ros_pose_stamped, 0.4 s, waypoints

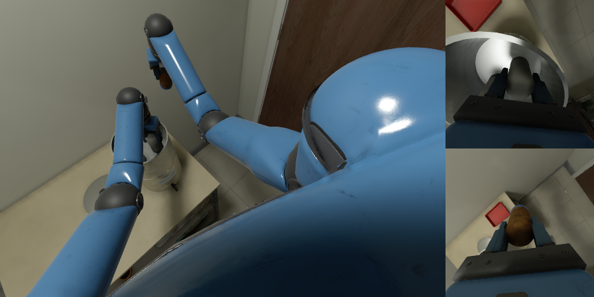R 726 -248 412, 35 -1 -94, -36 -93 -12, 48. L 603 -82 261, -1 0 -100, -67 -74 1, 49. Base. Head -37 60. Camera 84 -40 948, 40 -30 -87, -61 -80 0
right_pose: {position: {x: 0.7262, y: -0.2482, z: 0.4124}, orientation: {x: -0.966, y: 0.191, z: -0.173, w: 0.027}}
right_gripper: {position: 0.0484}
left_pose: {position: {x: 0.6033, y: -0.0823, z: 0.2605}, orientation: {x: 0.933, y: -0.359, z: -0.002, w: 0.002}}
left_gripper: {position: 0.0487}
base: {forward: 0.0000, left: 0.0000, turn_left: 0.000}
head: {pan: -0.650, tilt: 1.050}

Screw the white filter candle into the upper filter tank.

right_pose: {position: {x: 0.7262, y: -0.2484, z: 0.4127}, orientation: {x: -0.966, y: 0.191, z: -0.174, w: 0.027}}
right_gripper: {position: 0.0375}
left_pose: {position: {x: 0.6025, y: -0.0826, z: 0.2608}, orientation: {x: 0.932, y: -0.362, z: -0.002, w: 0.002}}
left_gripper: {position: 0.0378}
base: {forward: -0.0002, left: -0.0002, turn_left: 0.000}
